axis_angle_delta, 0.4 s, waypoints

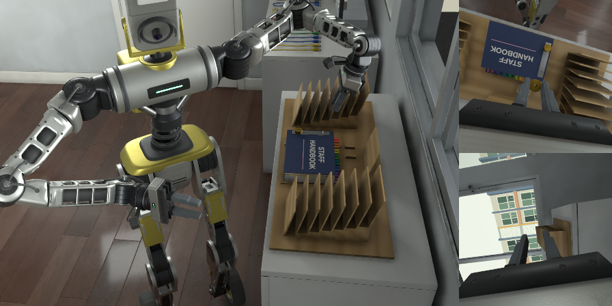R 374 -43 1021, 70 71 -1, 6 -7 -100, 30. L 186 493 1060, -16 -28 -95, -86 51 -1, 22. Base. Camera 1235 -285 1894, -73 29 -62, 41 91 -5

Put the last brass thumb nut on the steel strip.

right position: 0.0 -0.2 0.0; rotation: -0.68 -0.73 0.07 0.1
left position: 0.2 -0.2 0.1; rotation: 0.38 0.82 -0.43 0.1; gripper: 0.0
base: 0.0 0.0 2.0
